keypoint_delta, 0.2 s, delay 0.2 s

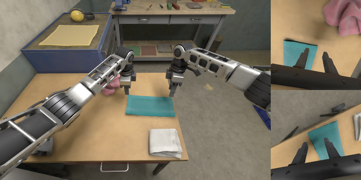R 185 467 404, -4 99 -16, -19 -17 -97, 48. L -41 473 422, 1 100 5, 7 -5 100, 40. Base. Head 0 49. Camera 1347, 0 75 66, 100 0 0

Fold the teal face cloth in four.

R470502484512498513479503513 L469489489502492522501503523 E499501
